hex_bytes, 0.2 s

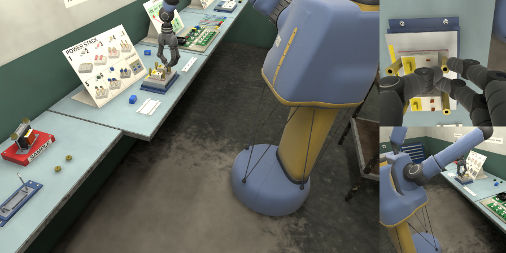R -102 654 1346, 1 100 0, 90 -1 -43, 0, tips 0 -11 175, 15 14 177, -15 -1 173. Base. Camera 1579, 2 63 77, 100 -3 0

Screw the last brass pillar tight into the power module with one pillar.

8087E38007F97FCCC5FFF800800800800800800800800800800800800
